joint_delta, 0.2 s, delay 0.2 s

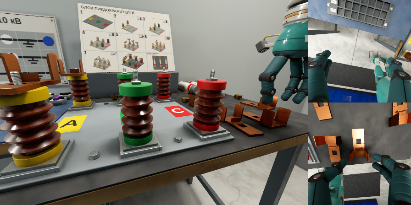R joints 92 132 -77 137 -75 71 -51, 287 -429 75, 0 -1 -100, -23 -97 1, 59, tips 0 -39 145, 12 37 147, -12 37 147. L joints 132 92 -77 85 -71 115 -64, 478 406 298, -1 0 -100, 0 -100 0, 126, tips 0 75 145, 12 -74 147, -12 -74 147. Torso joints 393. Base. Camera 180 -43 144, 85 -44 -29, -46 -89 0

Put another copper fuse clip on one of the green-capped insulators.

R465479464511443438531499t500502500i500498500m500498500 B500500500
